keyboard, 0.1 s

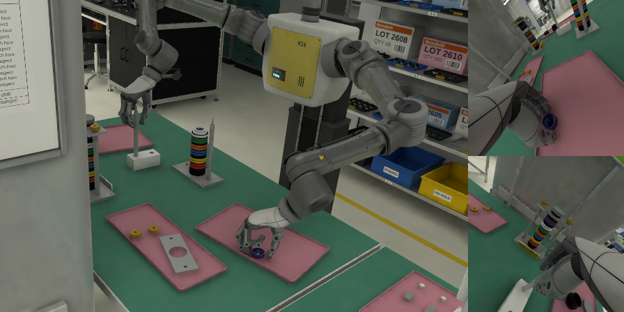R -264 590 1445, 0 100 0, -75 0 -66, 22, tips 15 31 135, 25 70 135, 7 70 135, -11 44 72. L 131 732 999, 0 100 0, 95 0 -30, 39, tips 14 -23 134, 26 -79 135, 7 -79 135, -11 -44 71. Base. Camera 755, 4 43 90, 100 -9 0

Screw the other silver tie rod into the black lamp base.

R> a1 s1 x11
